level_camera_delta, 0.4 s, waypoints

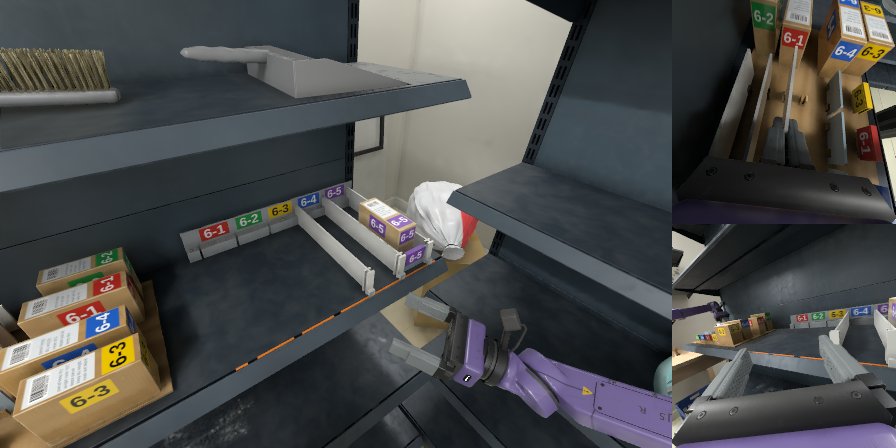R 119 433 334, -90 -15 41, 41 0 91, 94. L -654 419 226, 59 71 38, 54 0 -84, 8. Base. Head 0 34. Camera 1400, 0 57 82, 100 0 0

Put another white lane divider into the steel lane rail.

R500500499500500500501 L591416465508479490493 B500500500
